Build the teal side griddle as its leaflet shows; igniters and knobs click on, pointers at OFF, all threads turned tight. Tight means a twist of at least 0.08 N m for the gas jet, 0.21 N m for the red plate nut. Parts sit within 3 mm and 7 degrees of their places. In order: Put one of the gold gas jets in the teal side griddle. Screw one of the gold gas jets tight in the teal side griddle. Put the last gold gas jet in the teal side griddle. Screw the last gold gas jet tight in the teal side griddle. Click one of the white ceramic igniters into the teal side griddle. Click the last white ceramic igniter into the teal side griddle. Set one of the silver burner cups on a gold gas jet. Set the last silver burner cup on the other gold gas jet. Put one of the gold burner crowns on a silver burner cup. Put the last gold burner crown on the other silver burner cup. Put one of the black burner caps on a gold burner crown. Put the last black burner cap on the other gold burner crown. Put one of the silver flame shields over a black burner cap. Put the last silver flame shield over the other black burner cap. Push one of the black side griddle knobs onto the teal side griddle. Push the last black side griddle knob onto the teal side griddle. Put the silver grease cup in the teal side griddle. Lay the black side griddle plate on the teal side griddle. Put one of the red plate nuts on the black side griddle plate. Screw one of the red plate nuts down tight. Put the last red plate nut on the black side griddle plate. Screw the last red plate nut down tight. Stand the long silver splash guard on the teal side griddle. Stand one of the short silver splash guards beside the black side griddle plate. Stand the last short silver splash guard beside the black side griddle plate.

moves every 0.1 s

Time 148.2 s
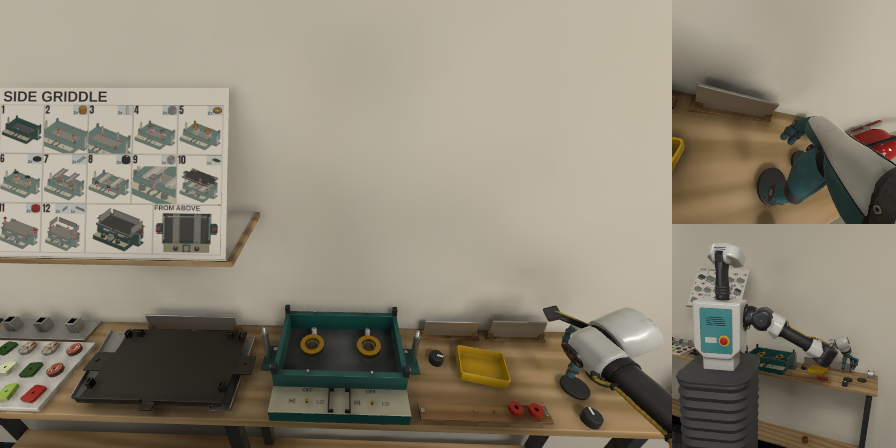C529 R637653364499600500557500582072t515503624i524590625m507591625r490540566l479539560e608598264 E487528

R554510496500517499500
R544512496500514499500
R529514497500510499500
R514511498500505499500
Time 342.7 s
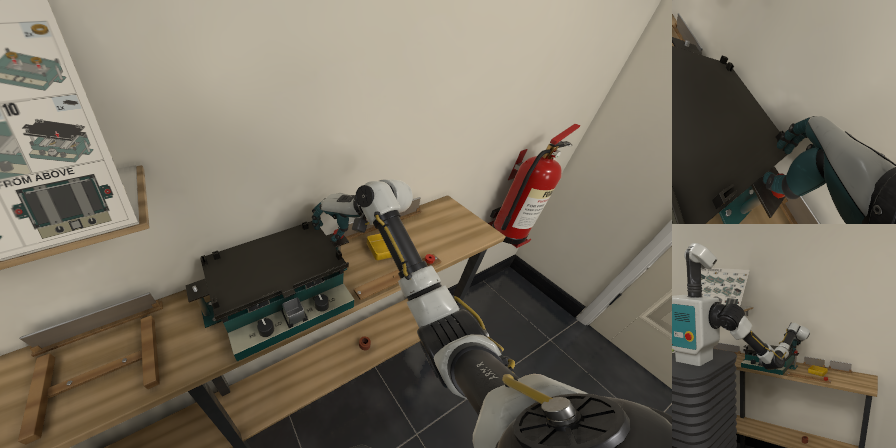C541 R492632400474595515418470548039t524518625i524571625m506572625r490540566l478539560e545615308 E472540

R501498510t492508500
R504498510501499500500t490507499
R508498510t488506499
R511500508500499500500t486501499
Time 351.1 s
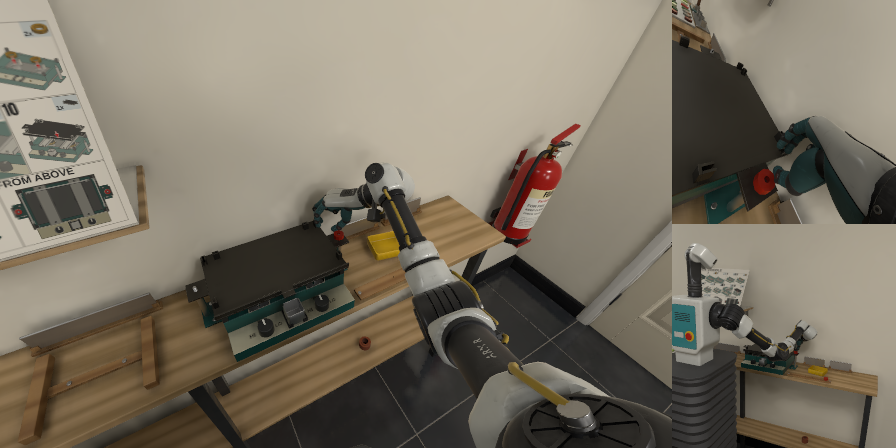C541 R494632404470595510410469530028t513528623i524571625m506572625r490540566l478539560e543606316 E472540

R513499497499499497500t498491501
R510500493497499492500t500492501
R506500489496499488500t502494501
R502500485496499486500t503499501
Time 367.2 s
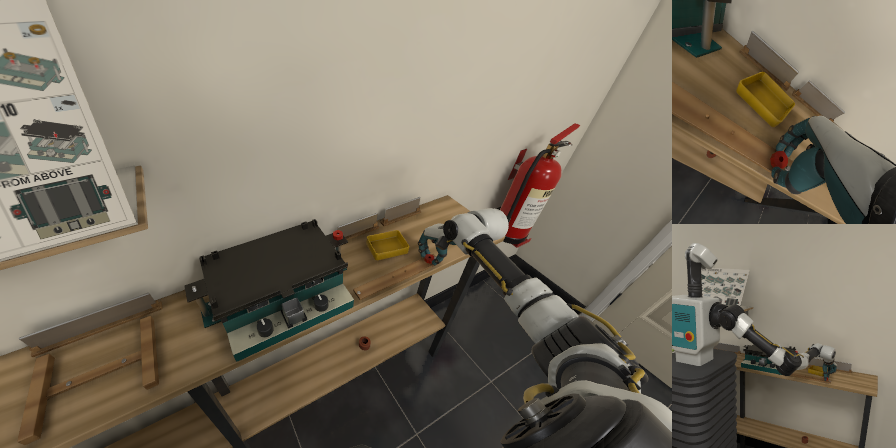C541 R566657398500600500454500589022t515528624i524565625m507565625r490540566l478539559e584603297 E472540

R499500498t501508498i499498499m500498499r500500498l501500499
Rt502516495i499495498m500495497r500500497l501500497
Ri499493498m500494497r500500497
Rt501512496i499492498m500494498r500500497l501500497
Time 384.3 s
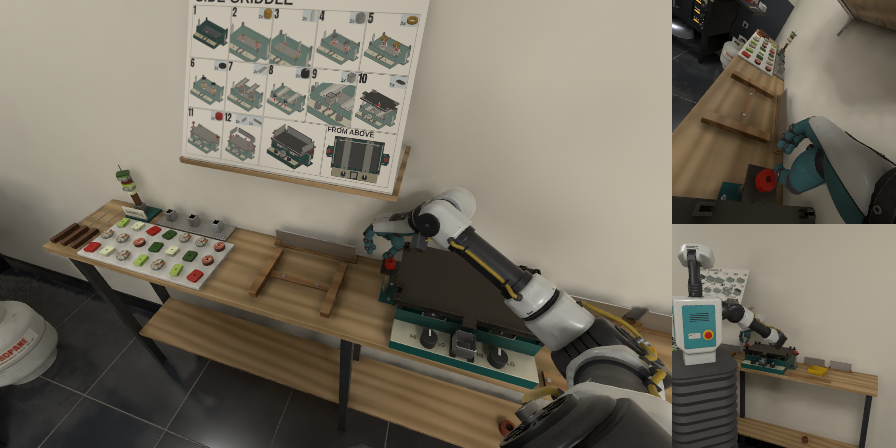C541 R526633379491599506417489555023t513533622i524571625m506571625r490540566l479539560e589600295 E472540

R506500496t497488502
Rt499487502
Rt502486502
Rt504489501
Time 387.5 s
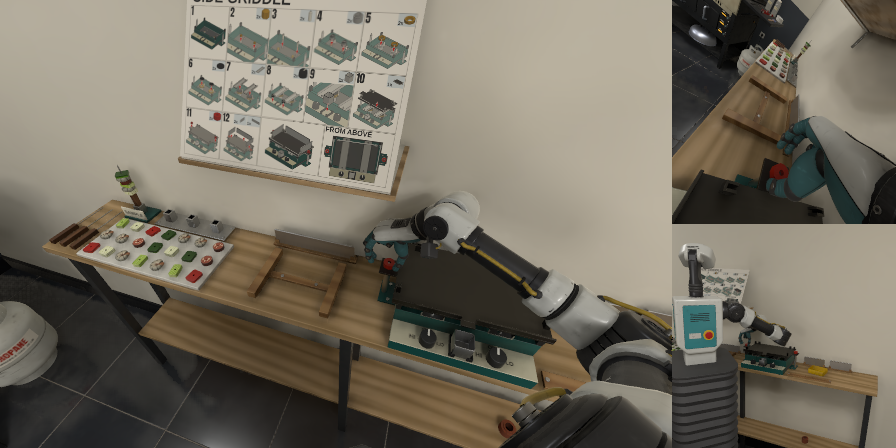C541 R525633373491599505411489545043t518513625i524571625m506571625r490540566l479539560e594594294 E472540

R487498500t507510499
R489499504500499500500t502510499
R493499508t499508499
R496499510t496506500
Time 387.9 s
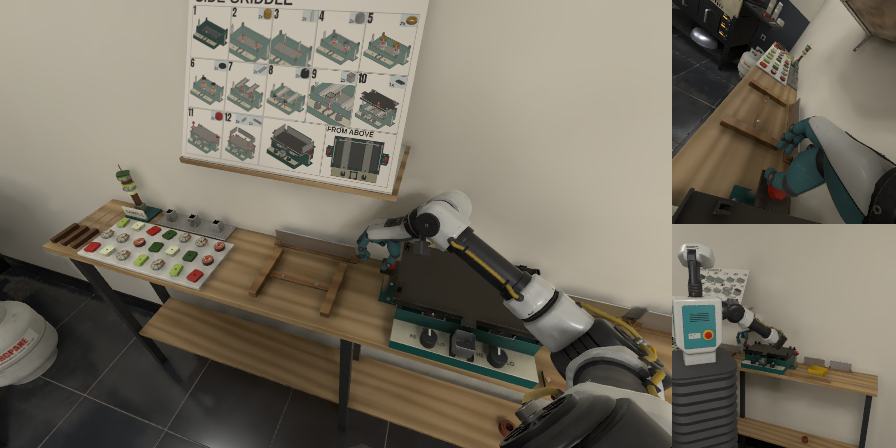C541 R522633374490599505411489544032t524524624i524571625m506571625r490540566l479539560e589601295 E472540

R499499511500499499500t494503500
R502499511500498500500t492500500
R507499510t491497501
R510500507501498500500t493495501
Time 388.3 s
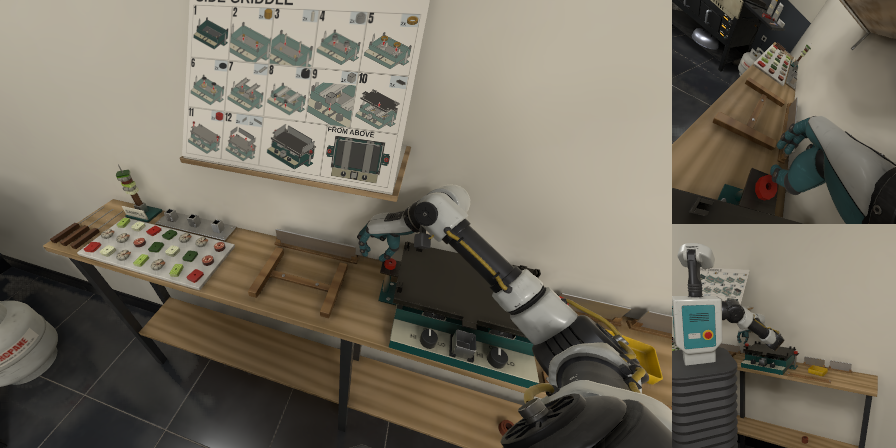C541 R524633379490599504410489543026t516530623i524571625m506571625r490540566l479539560e585603297 E472540

R513500503t494492501
R513499498500499500500t497491501
R513498493500499500500t499491501
R510498489t502497500
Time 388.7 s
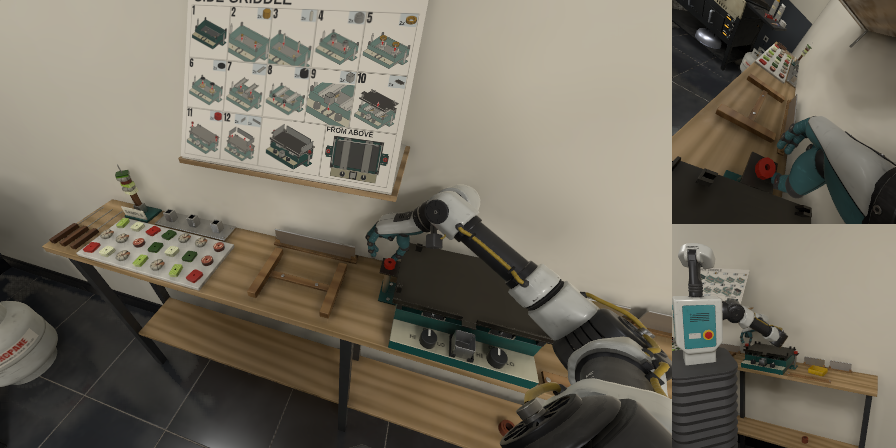C541 R529633378490599504409489541036t512520625i524571625m506571625r490540566l479539560e589598297 E472540

R505498485500499500500t503501500
R501499483499498499500t503500500i500502500m500502500
R500500487498499494500
R501500493496500490500t502500500
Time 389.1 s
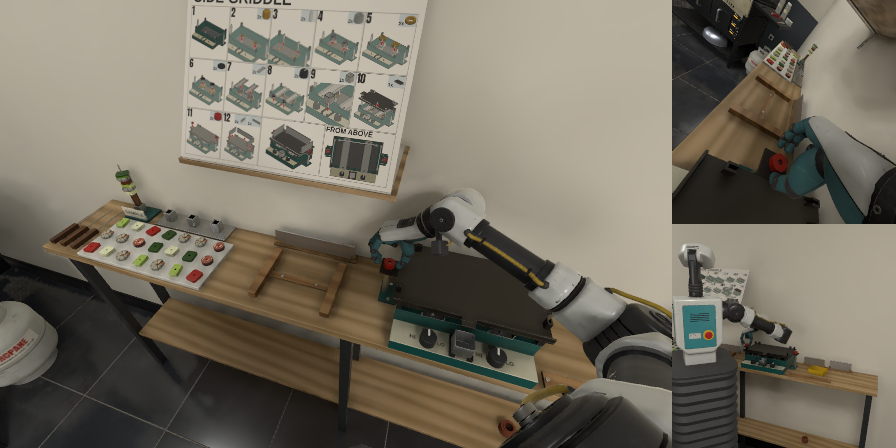C541 R530634373495600503408494540037t515520625i524573625m506573625r490540566l479539560e595591295 E472540

R500500498496500492500
R500500499
hold
hold
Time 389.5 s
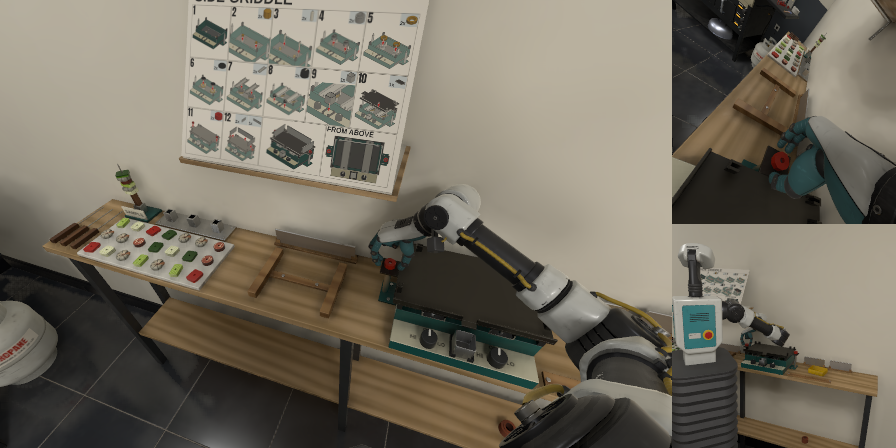C541 R531634372500600500408500540038t515520625i524573625m506573625r490540566l479539560e592595295 E472540

R500498499
hold
hold
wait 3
R500499500
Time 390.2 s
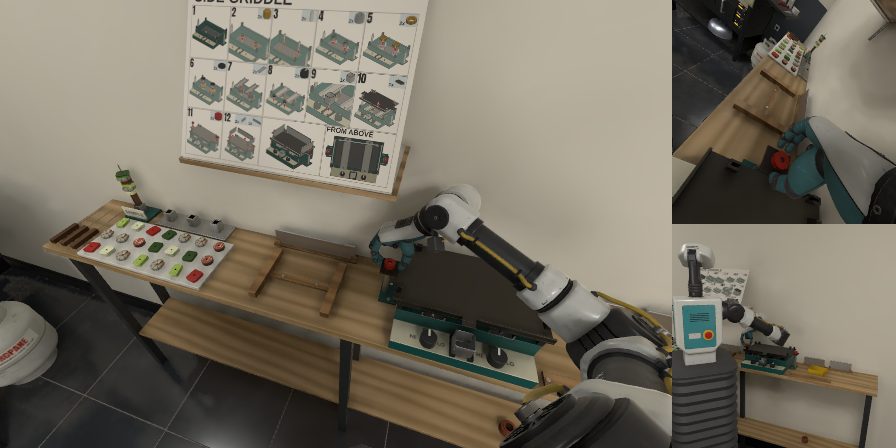C541 R531634372500600500408500540038t515520625i524573625m506573625r490540566l479539560e592595295 E472540

hold
hold
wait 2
R498498498t500507500i500494500m500494500
Rt500513500i500488500m500488500
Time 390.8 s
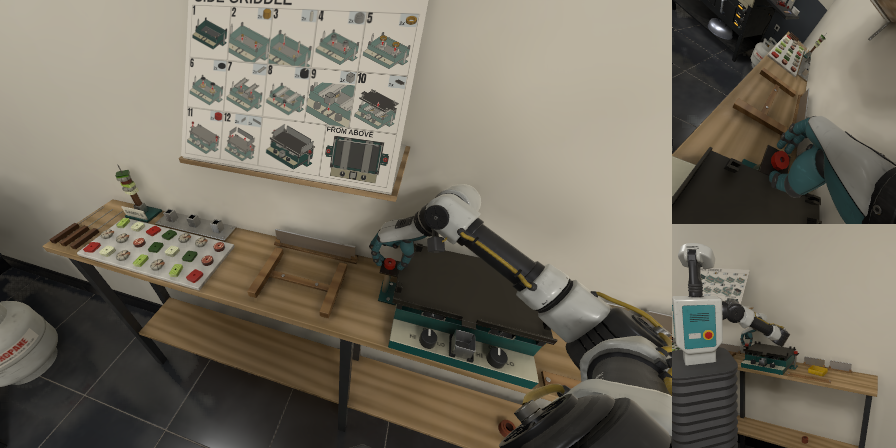C541 R531634372500600500408500540030t515524625i524569625m506569625r490540566l479539560e592595295 E472540

Rt500512500i500488500m500488500
Rt500503499i500498499m500498499
Rt501510496i499498498m500497497r500500498l500501498
Rt502519494i498494498m500493496r500500497l501500497
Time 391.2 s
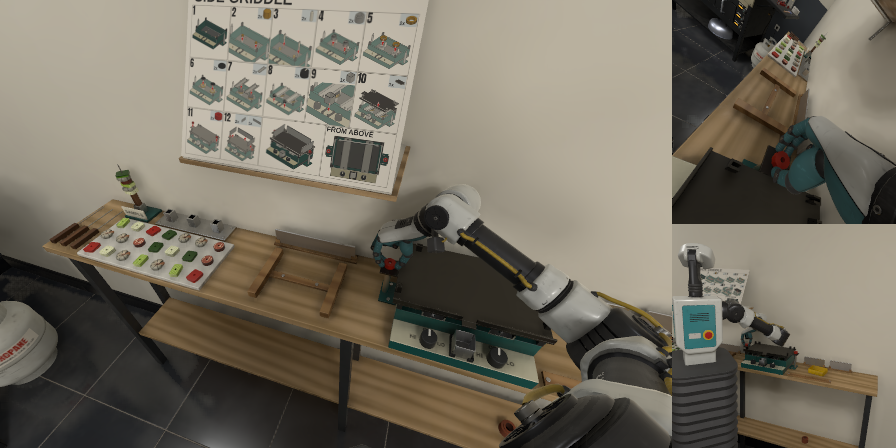C541 R531634372500600500408500540021t515529624i524565625m506565625r490540565l479539559e592595295 E472540

Rt502522493i498491498m500490496r500500497l501500497
Ri499491497r500500497l501500497
R499498500t502522493i499489497m499489496r500500497
Rt502523492m499488496r500500497l500500498
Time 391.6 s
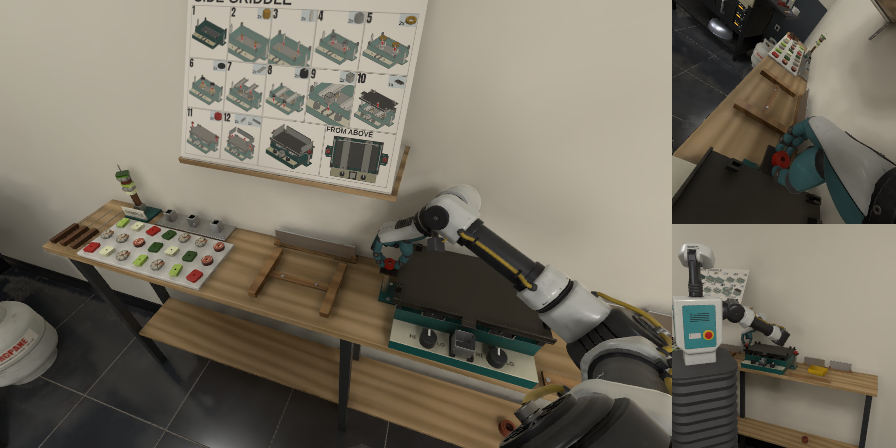C541 R531634372500600500408500540019t515530624i524564625m506564625r490540561l479539555e592595295 E472540

Ri498489497r500501497l500500498
Rt503524491l500501498
R499498500501509500500r500501497l500501498
R499499500500523499500l500501498
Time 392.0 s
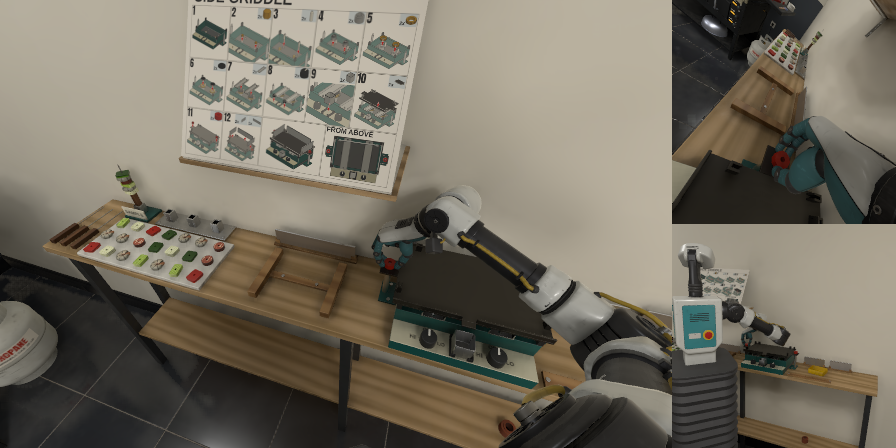C541 R531634372500600500411500546019t515530624i524564625m505564625r490541558l479540553e593595295 E472540

R499498499500534500500i498489496r500501498
R499498500500540500500
R499498500501540500500r500502499l500501499
R499498500501541500500
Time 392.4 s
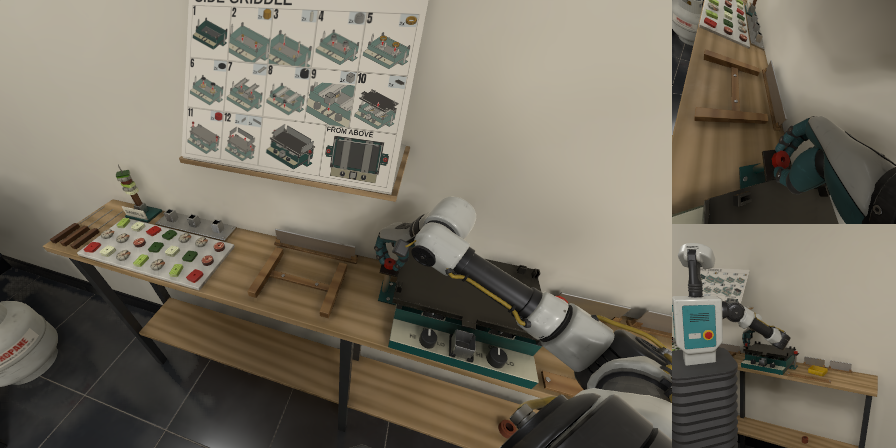C541 R531634372499600500447500585018t511531624i524563625m505564625r490542556l478541551e593599289 E472540

R499498500500540499500
R499498501500541499500t509523492m500488495
R500498501500540499500
R500498500500541499500t512524492
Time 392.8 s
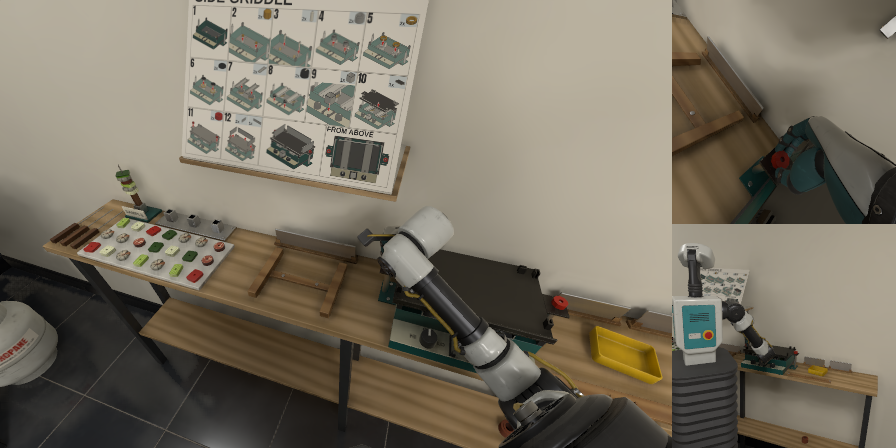C541 R531634372499600500499500600018t509530624i524563625m506564625r490543556l478541551e573620286 E472540

R499498499500532499500
R499498499500518499500t514524491
hold
hold
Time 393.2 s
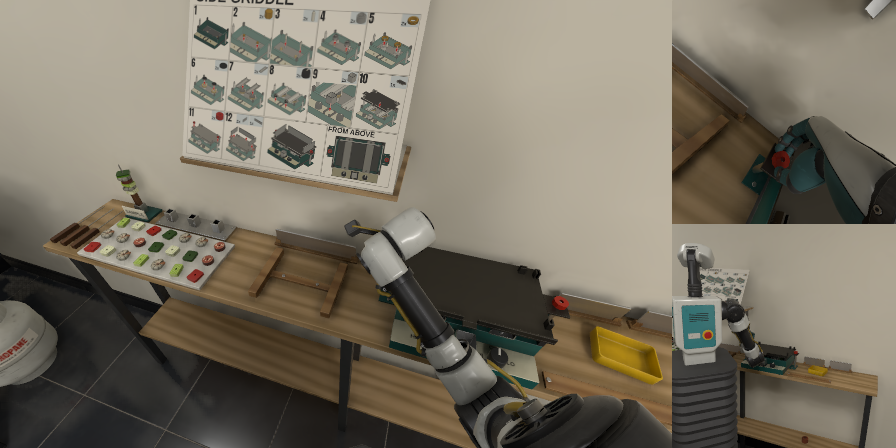C541 R531634372499600501521500598017t511531624i525563625m506564625r490543556l478541551e558626286 E472540

Rt509518495i498492498m500490496
Rt503506499i499497499m500497499
Rt499499500i500501500m500501500
Rt500497500i500503500m500503500
R500499499t500496500i500505500m500505500
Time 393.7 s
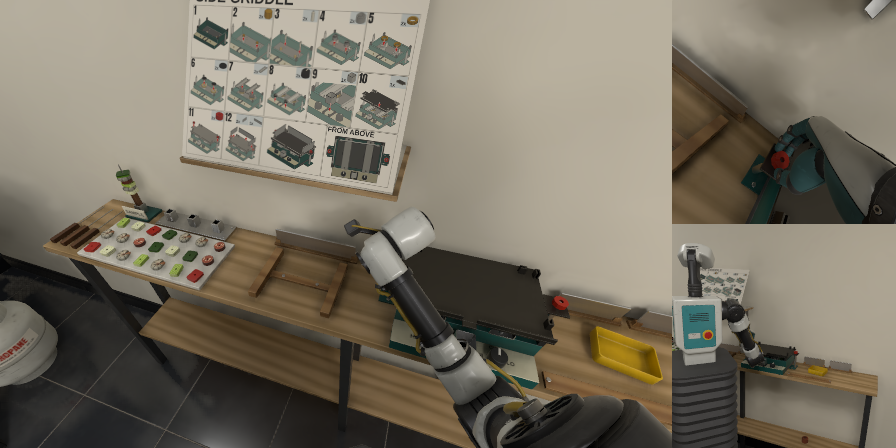C541 R531634372500600501521500598022t510528624i525565625m506566626r490543556l478541551e558626286 E472540

Rt503491500i499509500m500507500r500498504l500500503
Rt503493500m500505500r500499504l500499503
Rt503496500i499503500r500498507l501498506
Rt502500500l500499503
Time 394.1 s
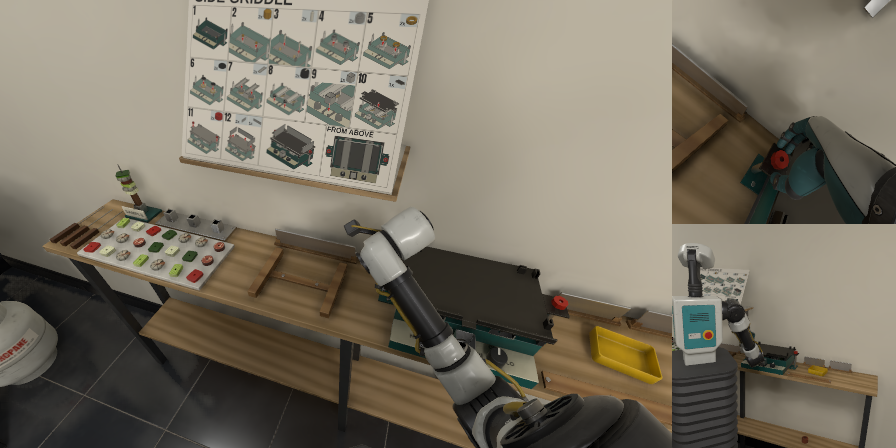C541 R531634372500600500522500598037t514521624i524573625m506573626r490541561l478540555e557627286 E472540

Rr499500503l500500503
Rr500500502l500500502
Rr500500502
hold
Rr500500501l501500501
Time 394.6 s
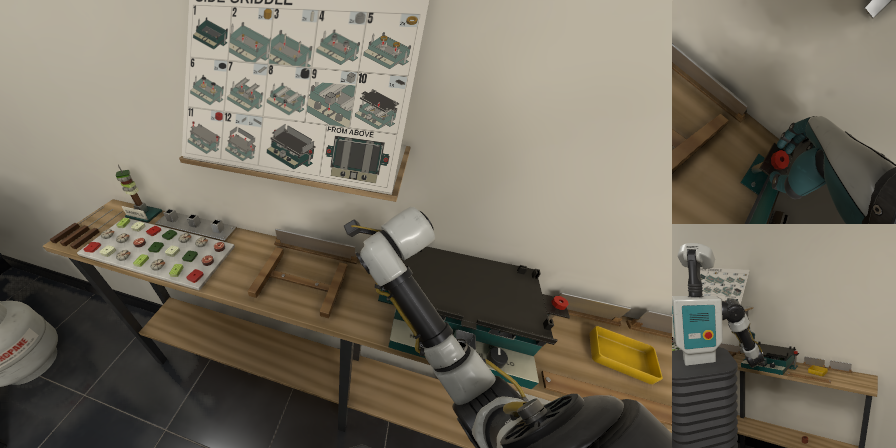C541 R531634372500600500521500598036t515521624i524572625m506573626r490540565l478540558e557627286 E472540

R499498500500490500500
R500499500500473500500
R500498500500459500500l500499501
R500498498500453500500
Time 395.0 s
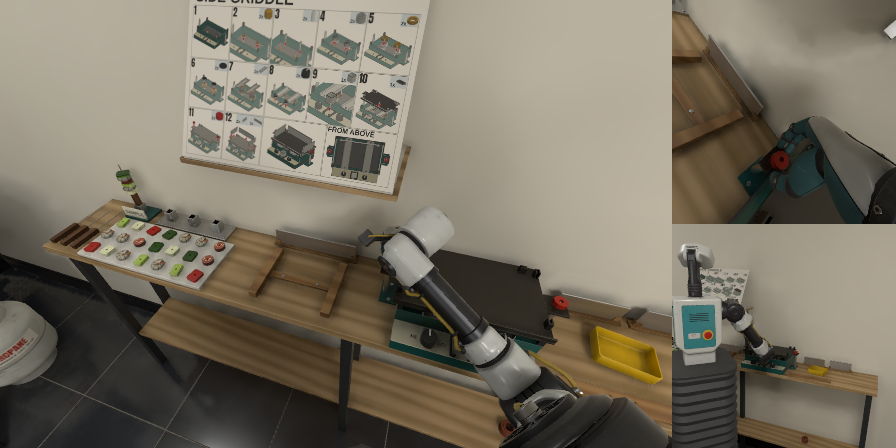C541 R532635373501600500483500599036t515521624i524572625m506573626r490540566l479539560e573619286 E472540

R499497498500452501500
R498498498500452501500
R497498499500453501500
R497498500500455501500
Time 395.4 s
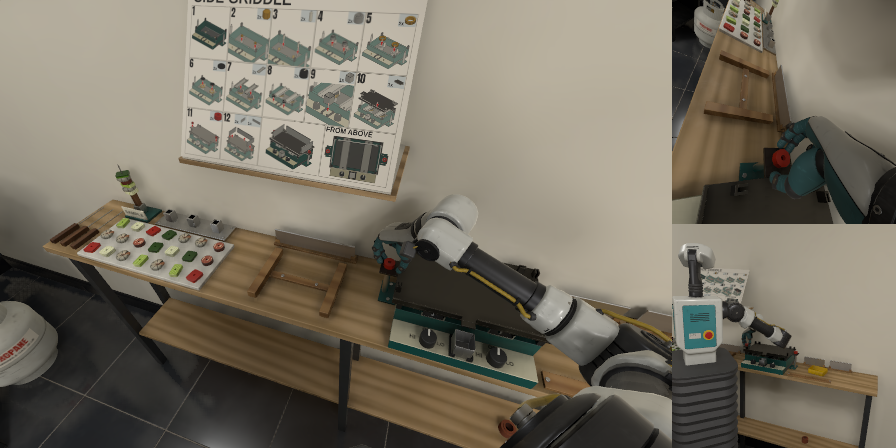C541 R531635372501600500427501568036t515521624i524572625m506573625r490540566l479539560e594597290 E472540

R498497501500462501500
R498498501500478501500
hold
hold
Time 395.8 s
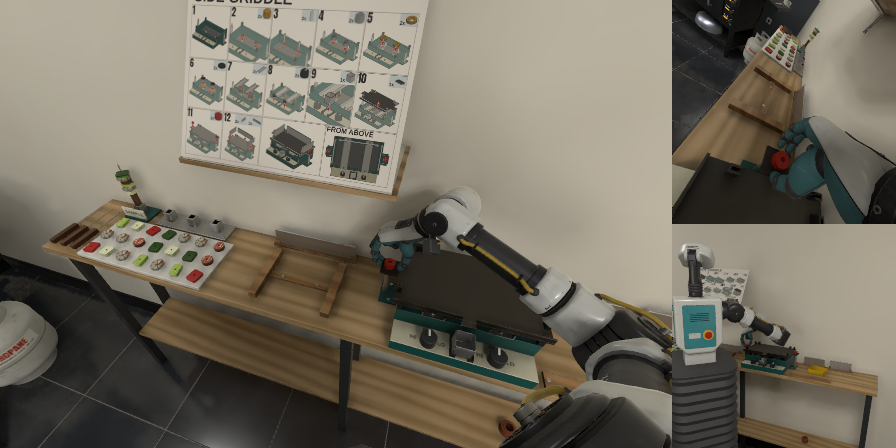C541 R531635372500600500411500546036t515521624i524572625m506573625r490540566l479539560e593595294 E472540

R499498499500500500500
Rt500509501i500492501m501490500
R499498500t500511501i500489501m501488500
Rt500512500i500488500m500488500
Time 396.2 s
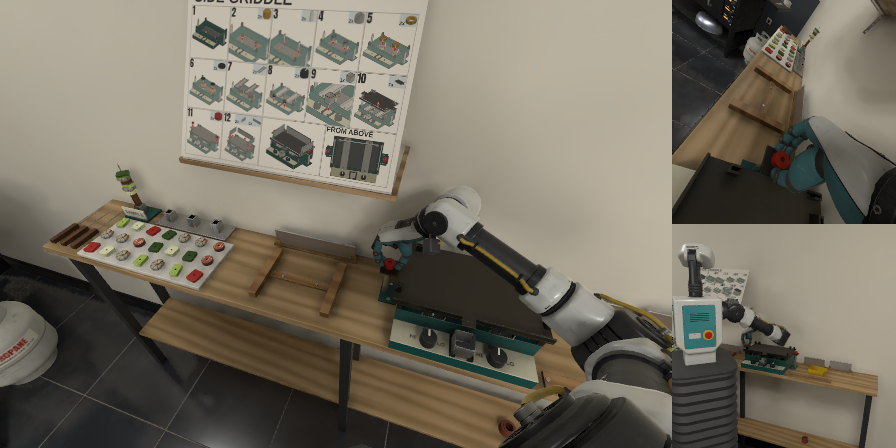C541 R531634372500600500411500546022t515527626i524564626m507564626r490540566l479539560e593595294 E472540

Rt501505498i499498499m499498499l500500499
Rt502515494i498497497m499495496r500500498l501501498
Rt502524491i498492496m499491494r500500497l501500497
Rt501519494i499493498m500492496r500500497l501500497
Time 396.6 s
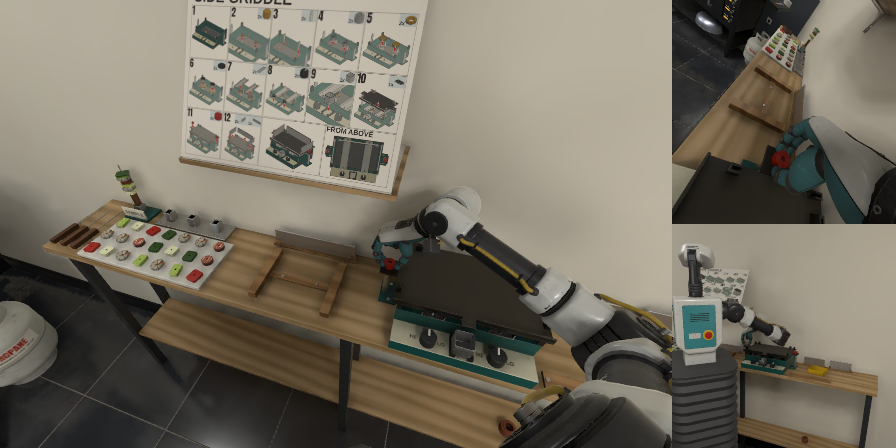C541 R531635372500600500411500546019t515529624i524564625m506564625r490540563l479539557e593595294 E472540

Ri499493498r500500497
Rr500500497l501500497
Rt501515495i499494498m500493497r500500497
Rt501518494i499493498m500492497r500500497l500500498
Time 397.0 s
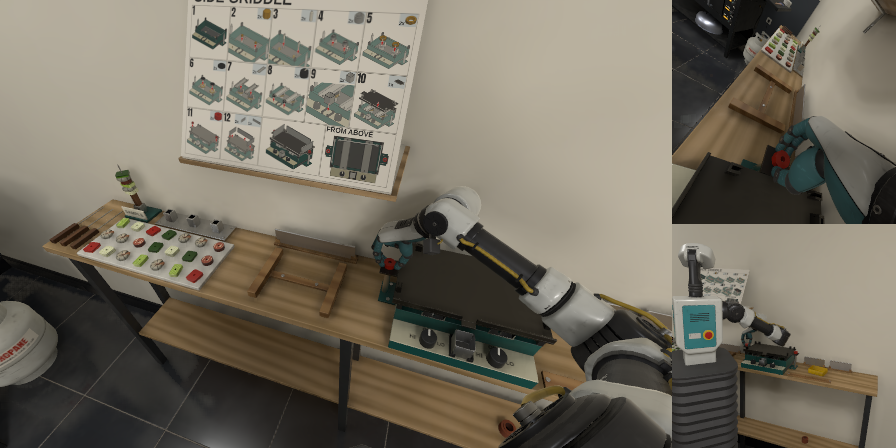C541 R531635372500600500411500546020t515529624i524564625m506564625r490540560l480539554e593595294 E472540

R498497500500501500500t501522492i499491497m499490496r500501497l500500498
R499498500500512500500t501519494i499493498m499491497l500501498
R499498500500526500500t501522493i498492498m499490496
R499497500500535500500t501523492i498492498r499501499l500501499
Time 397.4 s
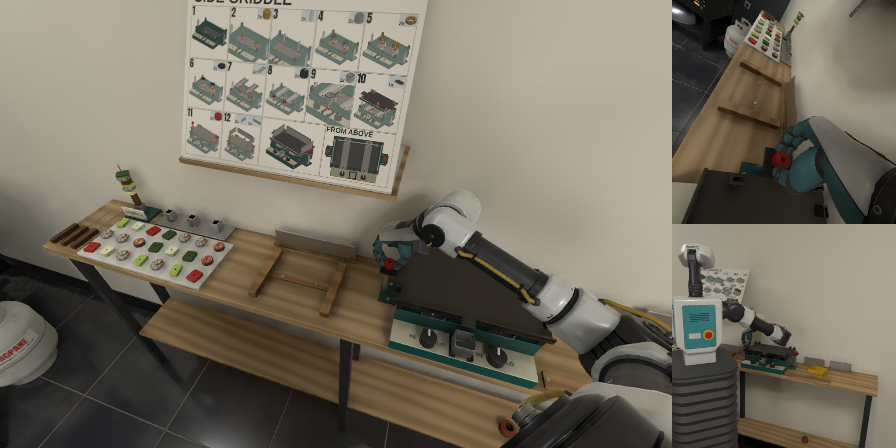C541 R531635372500600499423500564019t512530624i524563625m506565625r491541557l479540552e594595293 E472540

R499498500500538500500t503522492m500489495r499501499l500501499
R499498501501539499500t507522493m500488495
R500498501501539499500t509522493r500501499l500501499
R500498501500539499500
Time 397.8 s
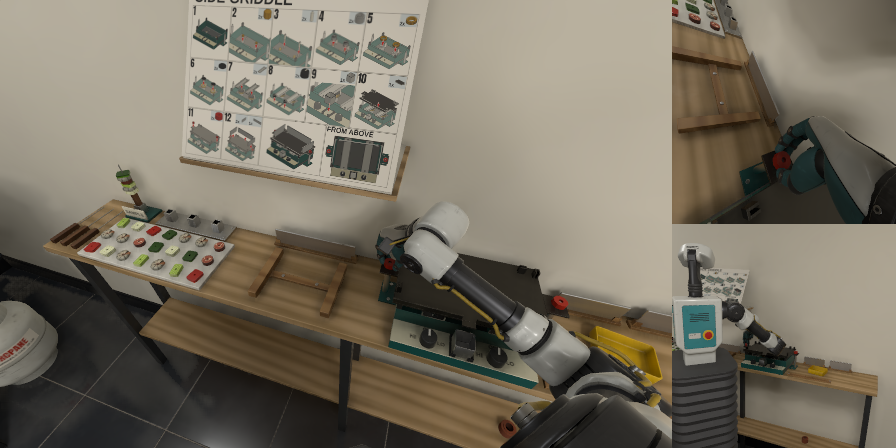C541 R531635372500600500465500594017t508531623i524563625m506564625r490542556l478541551e587607288 E472540

R500498501500538499500t513521493m499488495r500501499
R498498499500531499500i498491497m499490496
R497498499500522499500
R497498499500516499500t514521493i498490496m500493497
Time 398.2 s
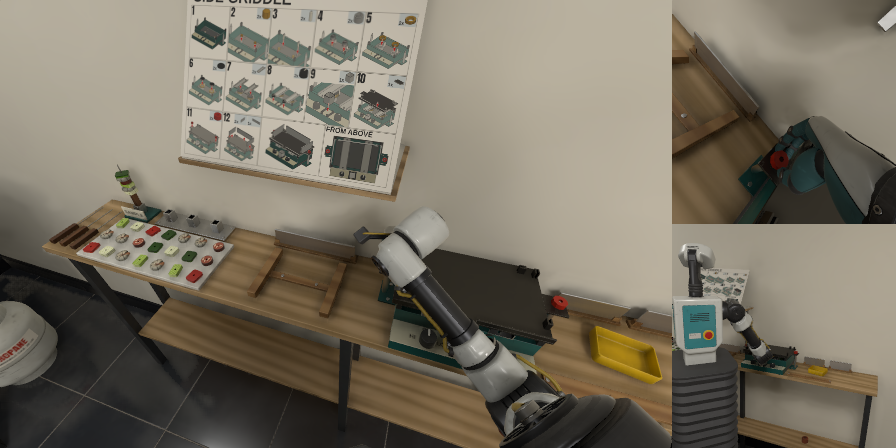C541 R531635373500600500502500600015t506532623i524563625m506561624r490543556l478541551e568622286 E472540

R498498499500514500500t516520493
R498497499500514500500t518521493
R497497499500513500500
R496497499500509500500t518520493i497488496
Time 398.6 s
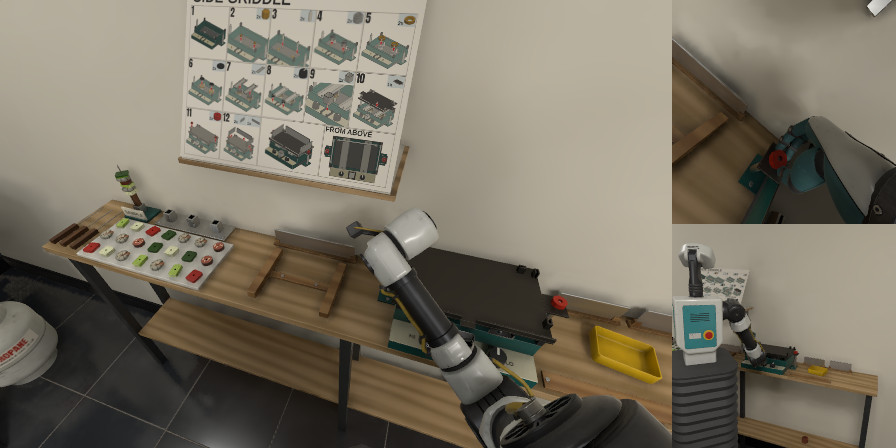C541 R531635372500600500519500598012t508534623i524564625m506559623r490543556l478541551e559626286 E472540

hold
Rt518519493m500496499
hold
Rt519519493i498487496
R498499500500500500500
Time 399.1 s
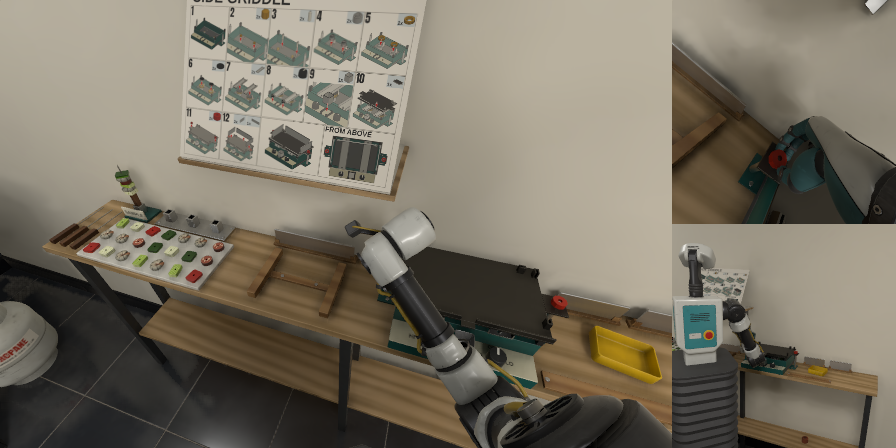C541 R532635372500600500521500598012t508534623i524564625m506559623r490543556l478541551e557626286 E472540

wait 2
R495498500
hold
Rt509510497i498493498m500499499
Rt499500500i500499500m500501500
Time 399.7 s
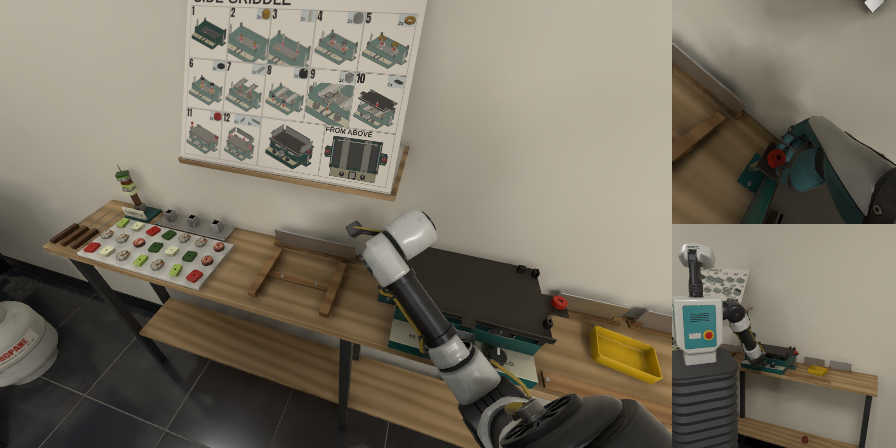C541 R532635372501600500521499598012t510534623i524564625m506558623r490543556l478541551e558626286 E472540

Rt500498500i500502500m500502500
Rt501496500i500504500m500504500
Rt504490501i500509500m500511501r500499502l500499501
Rt507489501m500513501r500497503l500498505
